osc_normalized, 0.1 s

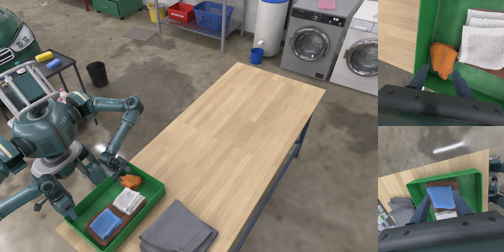R 408 -197 202, 26 0 -96, -96 0 -26, 51. L 392 131 125, -1 31 -95, 2 -95 -31, 55. Base. Camera 1258 -352 1350, -45 56 -69, 80 60 -4

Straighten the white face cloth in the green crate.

[0.000, 0.000, 0.000, 0.000, 0.000, 0.000, 0.07, 0.021, -0.010, -0.003, -0.014, 0.001, 0.000, 0.07, 0.000, 0.000, 0.000]
